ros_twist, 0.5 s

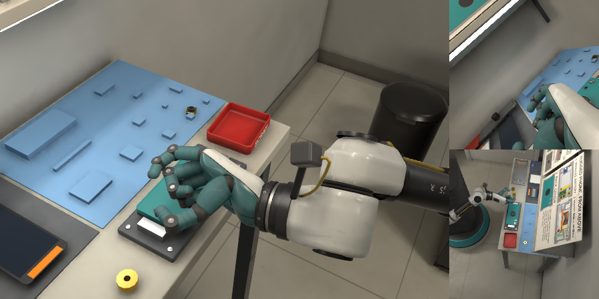R 482 -226 123, 90 39 -21, 40 -92 -1, 31, tips 16 15 108, 16 78 109, 6 43 74, -10 40 66, -21 39 60. Base. Camera 352 128 548, 9 -72 -68, -98 -17 5

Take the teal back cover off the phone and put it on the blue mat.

twist: {linear: {x: -0.002, y: -0.072, z: 0.008}, angular: {x: -0.11, y: -0.27, z: 0.42}}
gripper: {position: 0.028}
thumb: {thumb_x: 0.001, thumb_y: 0.003, thumb_z: -0.004}
index: {index_x: -0.001, index_y: -0.001, index_z: -0.002}
middle: {middle_x: 0.000, middle_y: 0.000, middle_z: -0.003}
ring: {ring_x: 0.000, ring_y: 0.000, ring_z: -0.002}
little: {little_x: 0.000, little_y: 0.001, little_z: -0.002}
cmd_vel: {linear: {x: 0.000, y: 0.000}, angular: {z: 0.000}}
